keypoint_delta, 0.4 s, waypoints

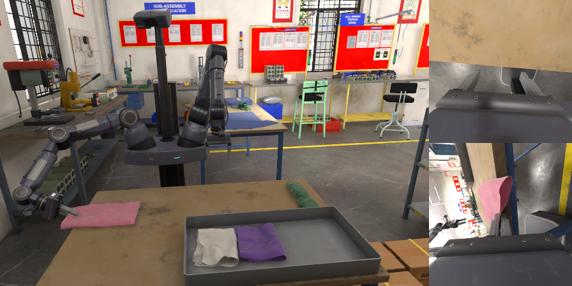R -616 652 1030, 91 40 -5, -40 92 2, 3. L 8 497 1268, 0 100 0, -100 0 -9, 90. Base. Camera 665, -1 32 95, 100 3 0

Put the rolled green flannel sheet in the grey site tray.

R591322497454581497446565496 L500500500 B500500500
